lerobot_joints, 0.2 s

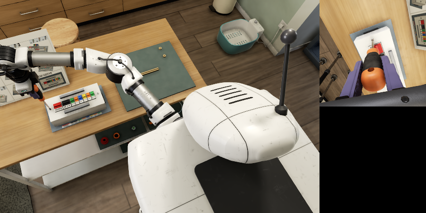R joints -13 102 -85 62 -82 101 -8, 692 445 242, 0 -3 -100, 99 -11 0, 31. Torso joints 645. Base. Camera 74 230 1118, 38 -24 -89, -40 -91 8
{"j1.pos": -13.4, "j2.pos": 101.5, "j3.pos": -85.2, "j4.pos": 61.8, "j5.pos": -82.4, "j6.pos": 101.1, "j7.pos": -7.7, "grip.pos": 28, "t1.pos": 644.5, "forward.pos": 0.0, "left.pos": 0.0, "turn_left.pos": 0.0}

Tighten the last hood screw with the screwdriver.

{"j1.pos": -13.5, "j2.pos": 101.2, "j3.pos": -85.3, "j4.pos": 60.8, "j5.pos": -81.9, "j6.pos": 101.0, "j7.pos": 22.6, "grip.pos": 19, "t1.pos": 643.8, "forward.pos": -0.1, "left.pos": 0.0, "turn_left.pos": 0.0}
